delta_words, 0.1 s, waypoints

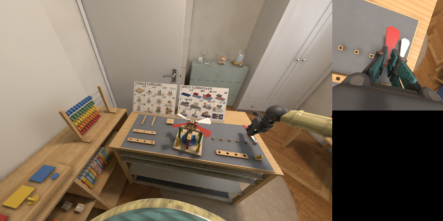R 582 582 516, 5 95 31, 98 0 -17, 11. Base. Camera 701, 0 61 79, 100 0 0

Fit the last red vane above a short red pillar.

R left 36 up 60 away 10 tipaway 0 close 5 B500500500
